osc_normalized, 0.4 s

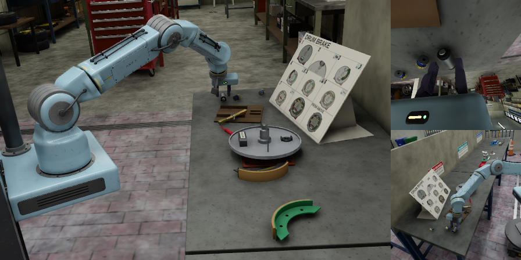R 734 267 36, 16 30 -94, -89 46 0, 35. Base. Camera -54 -1118 580, 40 82 -40, 89 -46 -7

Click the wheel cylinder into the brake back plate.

[0.022, 0.001, -0.056, -0.013, -0.004, 0.000, 0.97, 0.000, 0.000, 0.000]
